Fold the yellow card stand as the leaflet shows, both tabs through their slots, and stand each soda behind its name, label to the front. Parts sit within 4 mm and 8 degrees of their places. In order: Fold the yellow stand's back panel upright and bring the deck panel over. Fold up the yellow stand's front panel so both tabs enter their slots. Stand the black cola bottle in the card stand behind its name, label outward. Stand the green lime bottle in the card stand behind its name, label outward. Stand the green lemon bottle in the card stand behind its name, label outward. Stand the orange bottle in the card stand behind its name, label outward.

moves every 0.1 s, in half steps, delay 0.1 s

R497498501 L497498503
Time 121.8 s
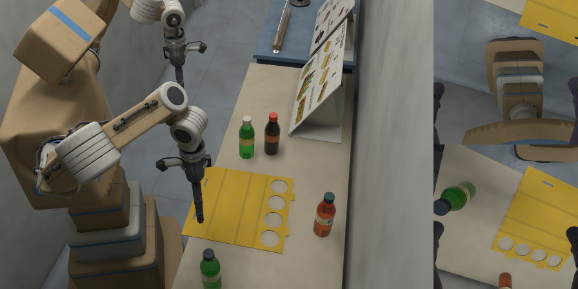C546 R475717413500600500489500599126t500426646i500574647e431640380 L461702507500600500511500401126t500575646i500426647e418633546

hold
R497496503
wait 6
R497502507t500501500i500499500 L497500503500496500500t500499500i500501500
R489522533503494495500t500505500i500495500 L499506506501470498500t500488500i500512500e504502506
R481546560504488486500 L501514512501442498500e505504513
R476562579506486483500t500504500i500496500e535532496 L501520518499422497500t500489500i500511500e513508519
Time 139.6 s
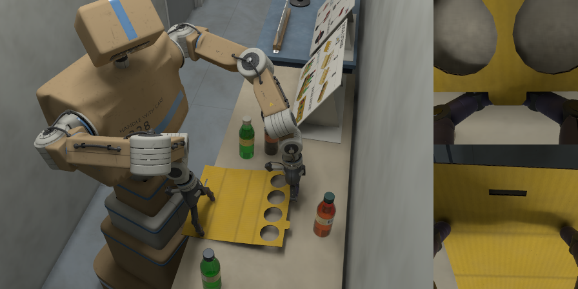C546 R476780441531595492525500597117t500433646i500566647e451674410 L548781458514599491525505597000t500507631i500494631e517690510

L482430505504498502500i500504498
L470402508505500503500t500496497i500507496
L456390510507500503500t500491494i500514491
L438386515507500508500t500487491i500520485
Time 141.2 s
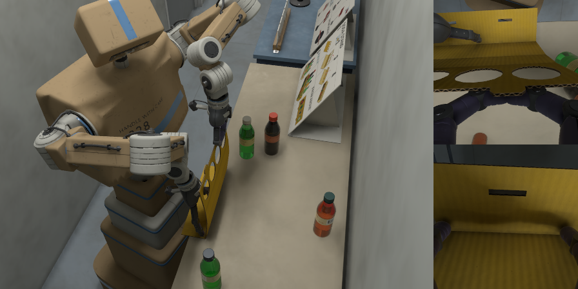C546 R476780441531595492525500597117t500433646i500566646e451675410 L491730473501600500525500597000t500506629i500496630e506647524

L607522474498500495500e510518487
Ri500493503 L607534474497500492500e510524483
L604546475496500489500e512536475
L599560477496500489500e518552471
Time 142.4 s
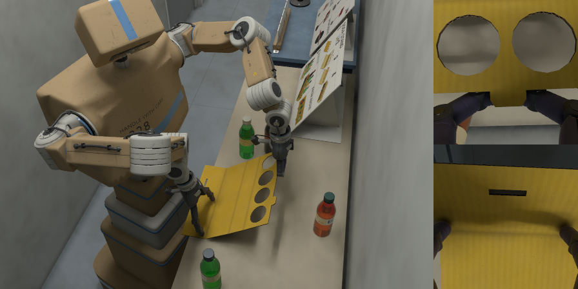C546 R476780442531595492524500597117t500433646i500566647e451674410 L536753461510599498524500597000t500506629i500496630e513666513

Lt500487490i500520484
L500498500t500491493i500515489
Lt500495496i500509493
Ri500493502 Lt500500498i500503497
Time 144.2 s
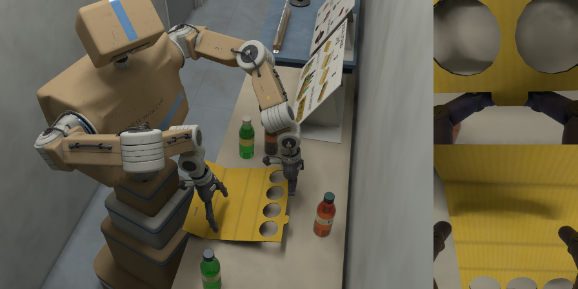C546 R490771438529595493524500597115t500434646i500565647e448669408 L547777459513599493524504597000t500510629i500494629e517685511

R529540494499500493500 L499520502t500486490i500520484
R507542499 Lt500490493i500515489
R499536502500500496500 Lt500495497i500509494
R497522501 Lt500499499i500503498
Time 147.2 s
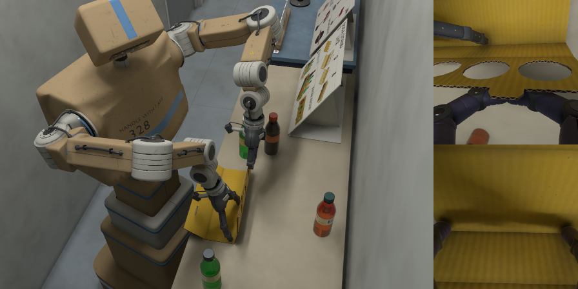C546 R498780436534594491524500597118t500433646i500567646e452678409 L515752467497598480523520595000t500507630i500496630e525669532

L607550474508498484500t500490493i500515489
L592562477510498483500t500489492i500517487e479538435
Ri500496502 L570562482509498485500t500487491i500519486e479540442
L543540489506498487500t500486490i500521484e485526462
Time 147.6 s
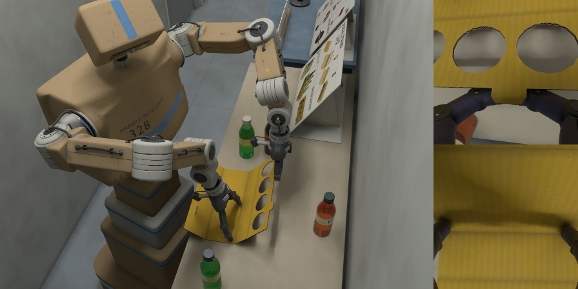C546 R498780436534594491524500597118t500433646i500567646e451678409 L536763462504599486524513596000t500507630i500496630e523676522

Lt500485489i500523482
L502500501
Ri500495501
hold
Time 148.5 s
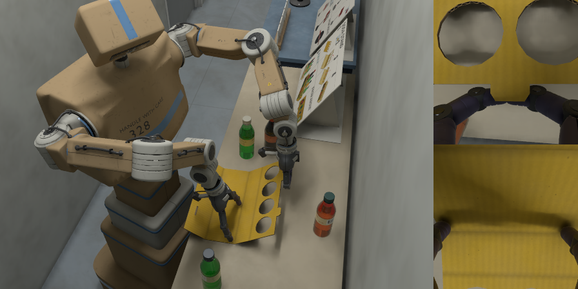C546 R498780436534594491524500597118t500433646i500567646e451678409 L542768460509599488523509597000t500507629i500496630e521679518

Li500499499
Rt500503500
R497498501501500503500 L496496505
R496478500501498507500e497482503 L491496509498496499500t500494496i500509494
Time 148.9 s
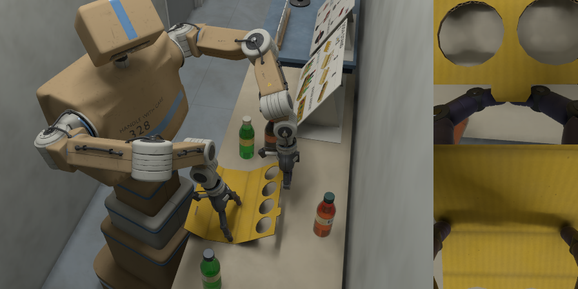C546 R498780436534594492524500597118t500433646i500567647e451678409 L542768460509599488523509597000t500509629i500495629e521679517

R505462498502496514500i500494501e496472509 L490496508t500488492i500517487
R524458496505498527500t500499500i500501499 L493494506500498500500t500487491i500518486
R538474493507498528500t500498500i500504499 L497496503t500493495i500512491
R543494493506500520500 Lt500497498i500507496
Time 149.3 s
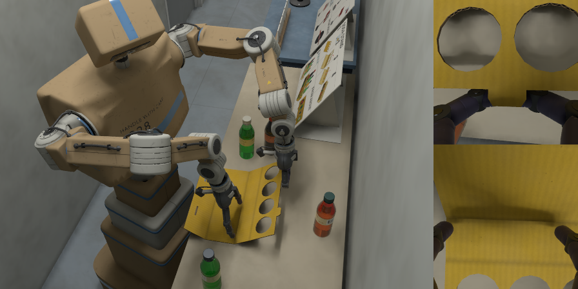C546 R500775435522597494522501598109t500436646i500561648e451673411 L541768461510599488522510597000t500507627i500496628e522679519

R536506494503500512500 L502506501t500501501i500501500
R521508497e513532515 L507516499501500498500t500503501i500497501
R510510498e507526503 L512528497503500495500
R506510496e505522503 L515538496503500495500
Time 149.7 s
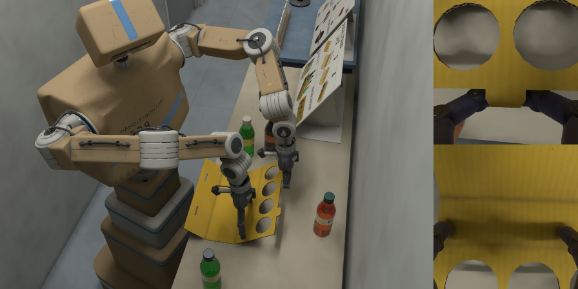C546 R507775434512599498521500598115t500434646i500565647e454678417 L542770461510599488522509597000t500509629i500495629e521680518

R505510498e505524503 L516544499503500495500t500494497i500509495
R504508500e504522500 L513548500t500488492i500518487
R503508499 L507542499t500500502i500498503
R503508499 L503530499i500496503
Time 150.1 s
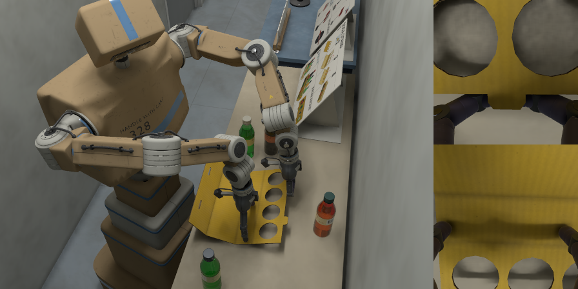C546 R509777434512599498522500598116t500434646i500566647e455682417 L545778460513599490522507597000t500508628i500496628e520687514

R503510499 L500514500
R500514500
R497514501 Lt500498496i500506495
Lt500492493i500514490
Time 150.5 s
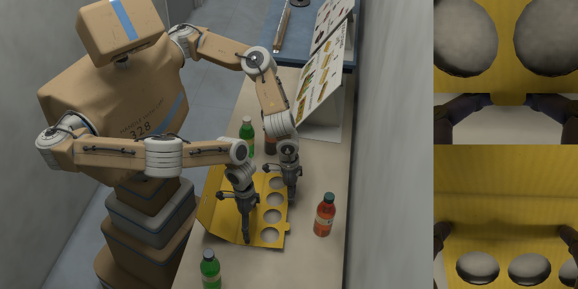C546 R510780434512599498522500598116t500434646i500566647e456685417 L547785460513599490522507597000t500510630i500493631e520691513

Lt500491492i500516488
Lt500491495i500514491
Ri500501500 Lt500491495
R497508501 Li500514491
Lt500490494i500515490
L497492503i500516489
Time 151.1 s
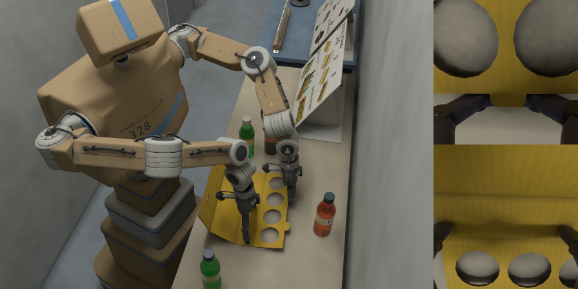C546 R510780434512599498522500598116t500433646i500566647e456685418 L546785460513599490522507597000t500507628i500496628e520691513

Lt500489493
Lt500488493i500517488
Li500518488
Li500519487
L497492501t500487492i500520486
L492474503499500502500t500487491i500520485
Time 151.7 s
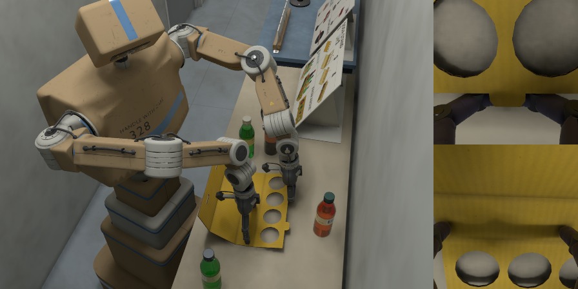C546 R510780434512599498522500598116t500433646i500566647e456685418 L546784460513599490522507597000t500507629i500496629e520690514

L485454504498500504500t500486490i500521484
L475444506497500507500
Ri500501500 L465446508493500510500t500486490i500522483
L458452509491502514500
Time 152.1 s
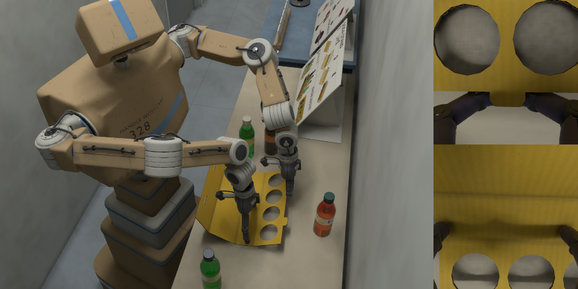C546 R510780434512599498521500598117t500433646i500566646e456685418 L544777461511599488522509597000t500506629i500496629e521685517

Rt500501501 L451456510491502514500
L446464512491502514500
L443472513494502513500e512484532
Ri500498501 L441478512498502510500t500487491i500520485e506486520
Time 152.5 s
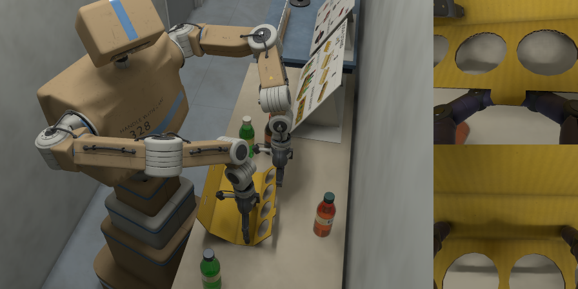C546 R510780434512599497521500598119t500433646i500568646e456685418 L534768463502598482521517596000t500506629i500496629e526680526

L452488509499502506500t500486490i500521484e502492510
Ri500496502 L499500497500500500500t500485490i500522483
L549510490501498494500
Ri500495502 L571526484506498487500
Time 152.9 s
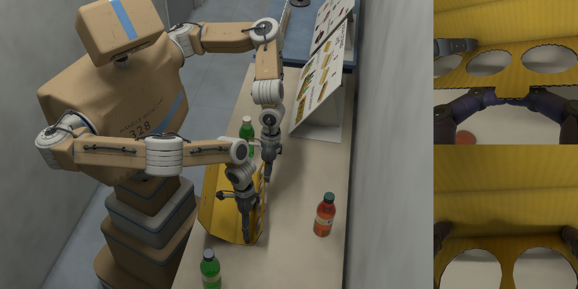C546 R510780434512599497521501598120t500433646i500569646e456685419 L526766465497598480522520596000t500506629i500496629e526678529

Rt500503501i500493502 L574536483513498482500
Rt500507502i500487503 L567520483513504482500
Rt500512502i500479503 L558488485511512485500i500523482
Rt500513503i500477504 L527452488513526486500
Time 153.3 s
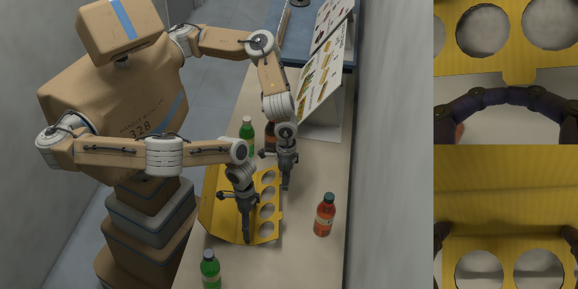C546 R510780434512599497521501598119t500433646i500569646e456685418 L542772461507599487523511597000t500506629i500496630e522682519

Rt500512502i500479503 L490424489515540487500
Rt500509501i500486502 L473416492517546488500
Rt500505501i500492502 L474426495515544492500
Rt500502500i500496501 L483456499509526495500
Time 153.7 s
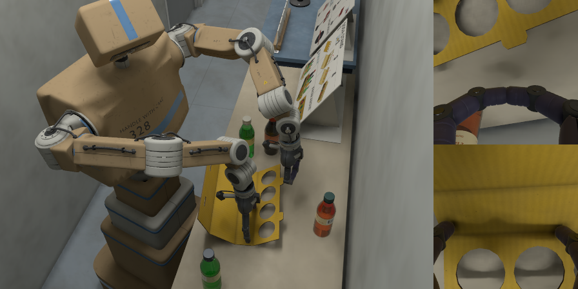C546 R511780434513599497522500598107t500438647i500561647e456685418 L544758459513599494548498588000t500506629i500496630e515673512

Rt500499500i500499501 Lt500489492i500518487
Ri500501500 L497496501t500493495i500512492
Rt500498500 Lt500498498i500506496
Rt500497500i500502500 Lt500502499i500500499
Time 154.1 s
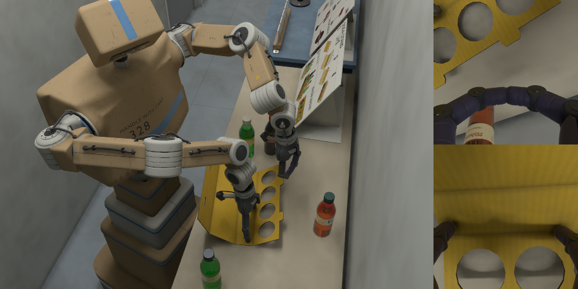C546 R511780434513599498522500598106t500438647i500561648e456685418 L542753458515599497558494581000t500506629i500496630e512669511

Ri500503500 Lt500501499
Rt500497499 L497500501i500500499
hold
Rt500498499i500503499 L497500501
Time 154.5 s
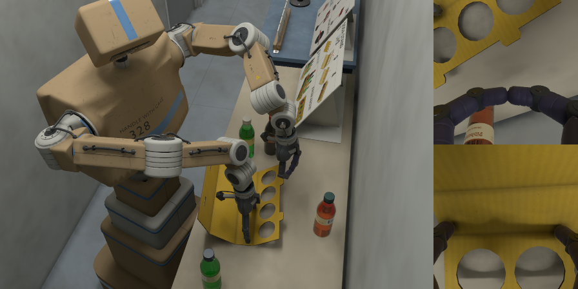C546 R511780434513599498522500598108t500437647i500561647e456685418 L542753458515599497558494581000t500509629i500495630e512670511

Rt500498500
Ri500503500
hold
Lt500502502i500499502
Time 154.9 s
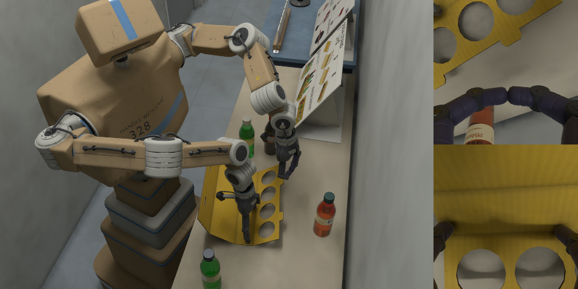C546 R511780434513599498522500598109t500436646i500561647e456685418 L542754458515599497558494581000t500509629i500495629e512670510

Lt500515513i500486512
Lt500540520i500458520
Lt500555515i500438515
Lt500546504i500445504
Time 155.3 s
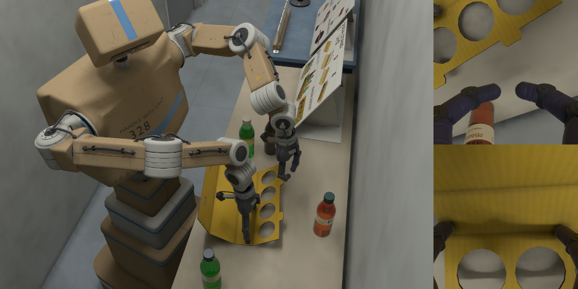C546 R510780433513599498522499598110t500435647i500562647e456685418 L542754458515599497558494581029t500526643i500480642e512670511

hold
Lt500513497
hold
Lt500504499
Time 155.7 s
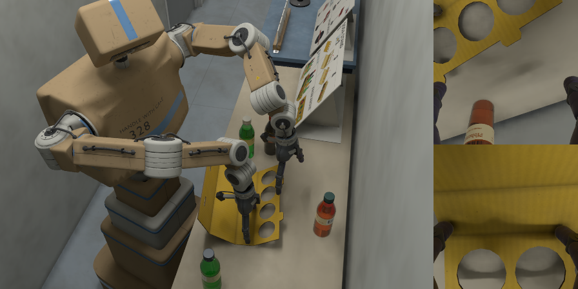C546 R510780433513599498522499598110t500435647i500562647e456685418 L542753458515599497558494582126t500572647i500427647e512670511

R494506504498496499500 Lt500490500i500510500
R489500506498488499500 Lt500491502i500509503
R482492509499482502500 Lt500499500i500501500
R484484506 Lt500498499i500503499
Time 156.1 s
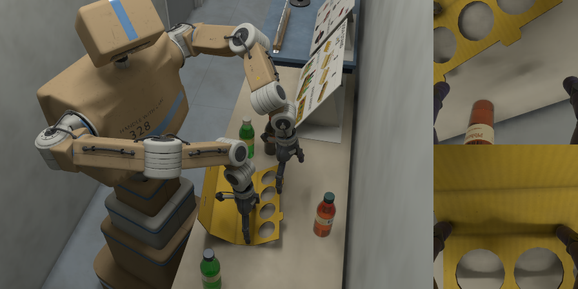C546 R510780434513599498518499598113t500434646i500564647e455684417 L542754458515599497558494581118t500568647i500433648e512670511

R488480503t500499499i500502499 L497496503t500499499i500501499
R486482502 L497496503t500497499i500502499
R479478503498500499500t500499500 Lt500497499i500503499
R463472505498500495500 Lt500492502i500513503
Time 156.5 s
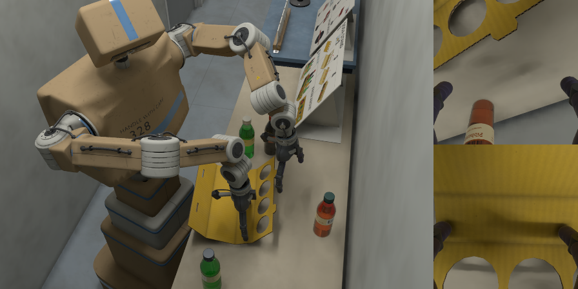C546 R507777435513599499513500599116t500434646i500566647e454681415 L542753458515599497558494581116t500567646i500434647e512669511

R442470506499500488500 Lt500499500i500501500
R421478508497500474500 L497496501t500495501i500510501
R412490510494500464500 L496502505501500503500t500502499i500496498
R411506512497500463500e482500467 L490516511502498510500t500495501i500507501
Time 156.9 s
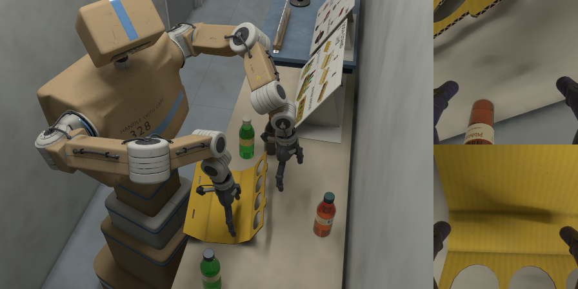C546 R499772436520598497513501599117t500433646i500566646e449675405 L542753458515599497558494581105t500562647i500441648e512669511

R422520512498500471500e500516491 L490528517503498517500t500503499i500494499
R447532511499500484500e510528502 L492532518504498520500i500495499
R471536506499498493500 L492528516503496517500
R488534503 L493512510502498510500
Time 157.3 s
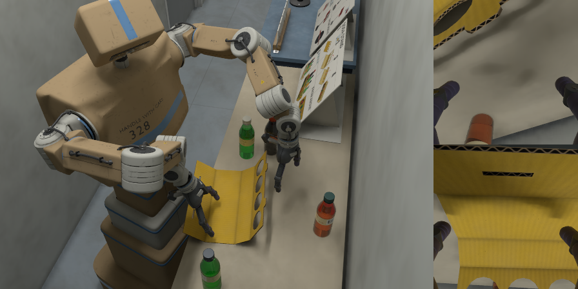C546 R481776438544590494513500599117t500433646i500566646e448677402 L540759461504600499557498582106t500562646i500440648e513674510

R495524502
R497512501
hold
Rt500501500
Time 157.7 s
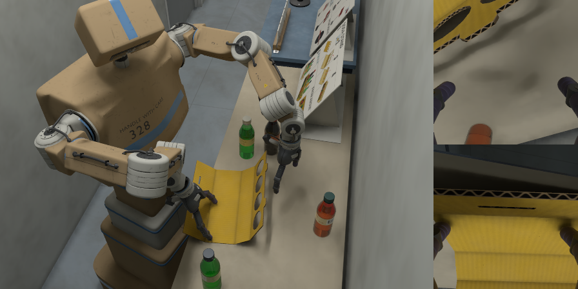C546 R480780438545589494513500599117t500433646i500566646e449682402 L540760462500600500556500583110t500564646i500438647e513675509

hold
Ri500499501 L488496501
L467490505
L452480509
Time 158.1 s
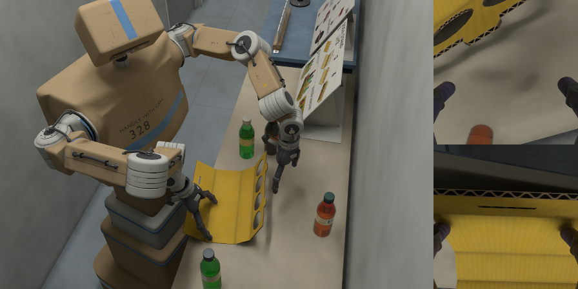C546 R480780438545589494513500599118t500433646i500567646e449682402 L538760462500600500556500583110t500564646i500438647e513675509

L449474510e502470519
L450472508
Rt500502501 L450474508
L450476508
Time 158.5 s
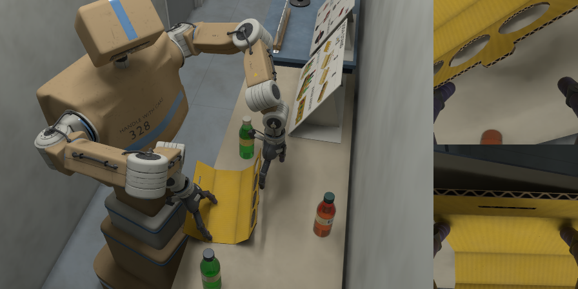C546 R480780438545589494513500599118t500433646i500567646e449682402 L528755463501600500556500583110t500564646i500438647e515669514

Ri500498501 L448480507i500499500
L446486506
L446496508
L446502508
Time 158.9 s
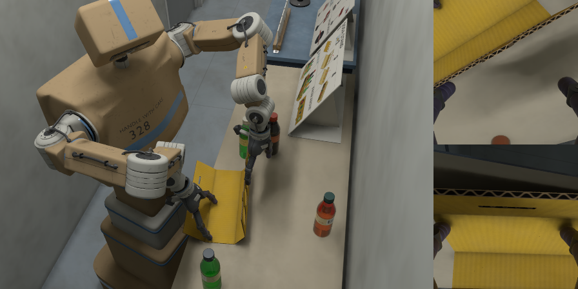C546 R480780438545589494513500599117t500433646i500566647e449682402 L517752465501600500556500583110t500564646i500438647e515665516

L446508508
Rt500503501 L447514509
L448522507i500498499
L453526507
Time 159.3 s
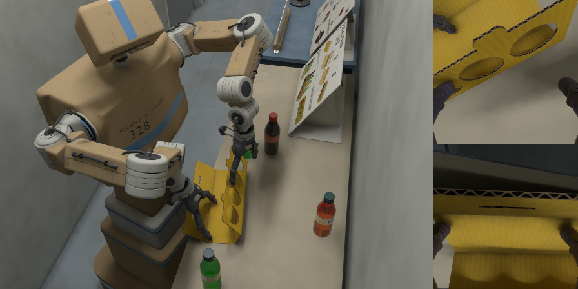C546 R480780438545589494513500599117t500433646i500567647e449682402 L506755466500600500556500583110t500564646i500437647e515666516

L457532507503500499500
Ri500497501 L461536504505500498500
L468540503506500496500e484520468
L479536503i500499501e484518473
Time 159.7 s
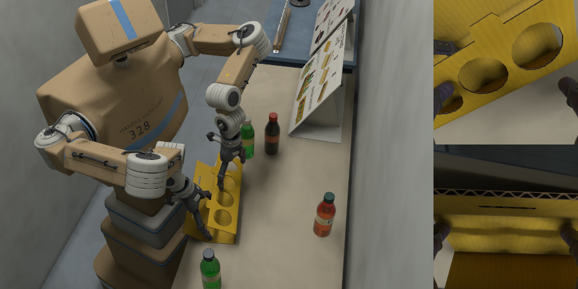C546 R480780438545589494513500599117t500433646i500567647e449682402 L497762467501600502556498583111t500564646i500436646e514670513

L490520502503500497500i500500501
hold
L500502500i500501501
hold
Rt500504501 L499504502500500500500i500501501
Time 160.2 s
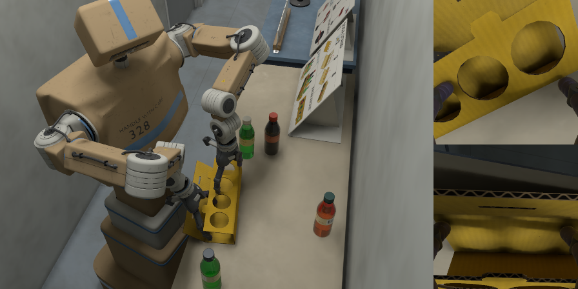C546 R480780438545589494513500599117t500433646i500567647e449682402 L495765467502600503556497583112t500564646i500436646e513672510

L497508503497498501500
Ri500496501 L496512505495496502500i500501501
L498514504497498503500
L503516503499500502500
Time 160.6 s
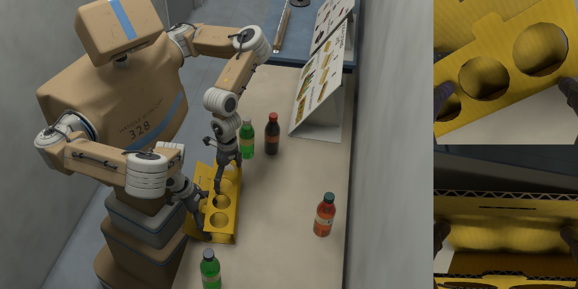C546 R480780438546589494513500599117t500433646i500567647e449682402 L494766467500600499554501584111t500564646i500437647e515673512

L505514503500500500500
L508514502i500501500
L508514502500500500500t500499501
R492498503t500504500 L508514502
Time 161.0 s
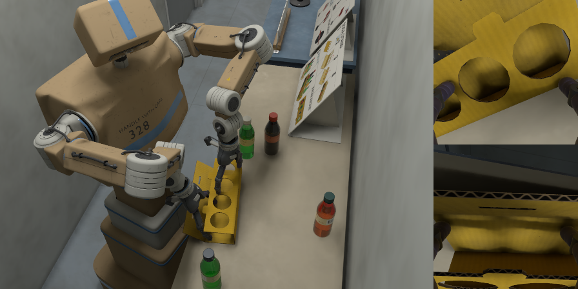C546 R480780438546589494513500599117t500433646i500567646e449682402 L495766467499600498554502584111t500564646i500437647e516674513

R479482503500500500500
R467462505501500503500i500496501 Lt500498501
R458446509500500509500t500498500i500501500
R449440516502500521500t500497500i500503499 Lt500497501
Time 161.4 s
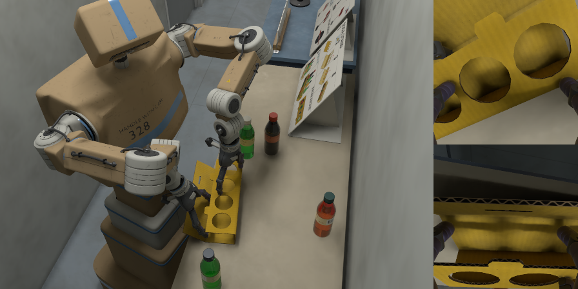C546 R476777438545589494513500599110t500437646i500563647e448678402 L496767467499600499554501584111t500565646i500438647e516674513

R445442529505502533500t500497500e477430507
R440454543507506541500e482444509 Lt500497501
R436480558510510540500e501476518 Lt500496501
R443510562514514535500e515514516
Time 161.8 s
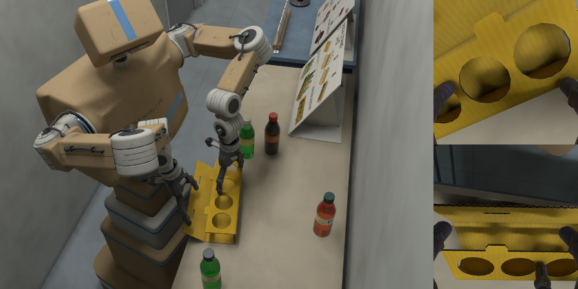C546 R464766444526597497515499599116t500434646i500566647e445665405 L496767467500600499554501584111t500565646i500437647e515674513

R464540554520516529500e520550496 Lt500496502
R485550537519516522500
R496532518512508512500
Lt500496501
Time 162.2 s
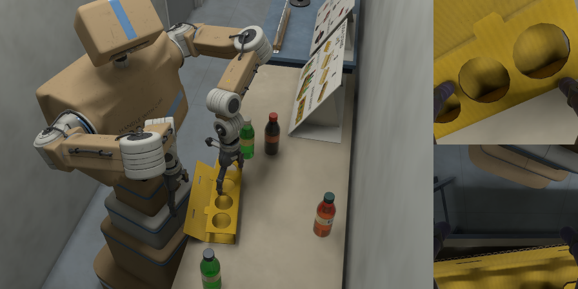C546 R456773455505600507527491596116t500434646i500566646e448672406 L496767467500600500554501584111t500564646i500437647e515674512

hold
Lt500495501
hold
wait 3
R513494501 L501510503
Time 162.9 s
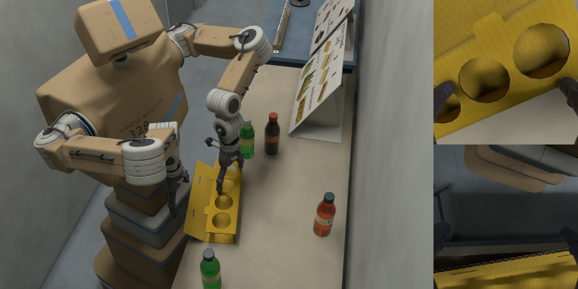C546 R456774455504599510527490596116t500434646i500566646e448674405 L496767467500600500554500584111t500564646i500437647e515674512

R526492501503500499500 L501508503
R529486498505500498500 Lt500495501
R528482497507500499500
R530484496510502498500
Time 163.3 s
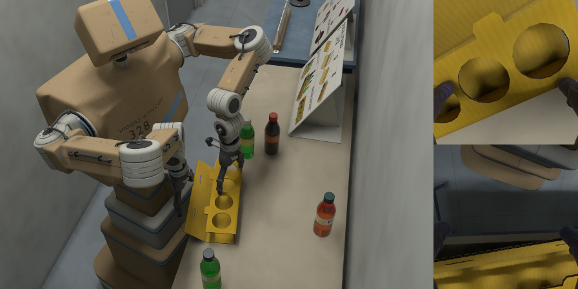C546 R460772455504599512527487595116t500434646i500566646e447674403 L496767467500600499554501584111t500564646i500437647e516674513

R532486497510502498500 Lt500495502
R535492496507502499500
R534494498507502499500 Lt500494502
R521498498i500499501
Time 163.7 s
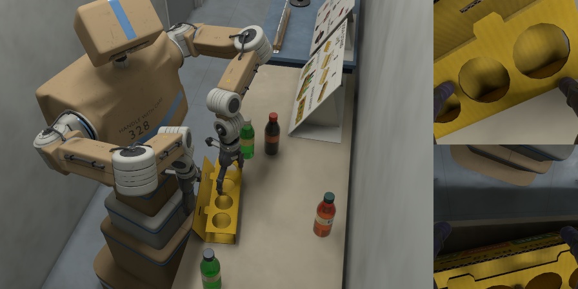C546 R467770454505598519526480594117t500434646i500567646e444674398 L496767467500600499554501584111t500564646i500437647e516674513

hold
R504498502500502500500 Lt500494501
hold
hold
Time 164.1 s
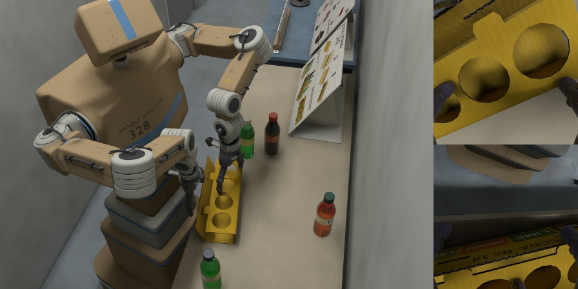C546 R469769454505598521526478594117t500434646i500566647e444675397 L496767467500600499554501584111t500564646i500437646e516674513

R506500501
R512500499i500499500
R516498499 L499510502i500502500
R518498499 Lt500494501
